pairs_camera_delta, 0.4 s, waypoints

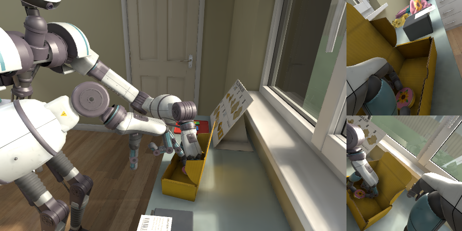R -47 125 604, 19 89 42, 97 -25 9, 85, tips 22 -14 152, 22 129 153, 9 54 93. L 65 229 848, -1 93 37, -37 -35 86, 25, tips 24 -27 133, 25 -89 135, 9 -55 78. Base. Camera 1346, 1 -92 -39

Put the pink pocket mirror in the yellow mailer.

R: position x=+0 y=+1 z=+0 grip=-1 thumb thumb_x=+0 thumb_y=+1 thumb_z=+0 middle middle_x=+0 middle_y=+0 middle_z=+0 | L: position x=+0 y=+4 z=+3 rotation rx=+0.8 ry=+0.0 rz=+0.0 grip=+1 thumb thumb_x=+0 thumb_y=+1 thumb_z=+0 index index_x=+0 index_y=-2 index_z=+1 middle middle_x=+0 middle_y=+0 middle_z=+0 | base forward=+0 left=+0 turn_left=+0.0
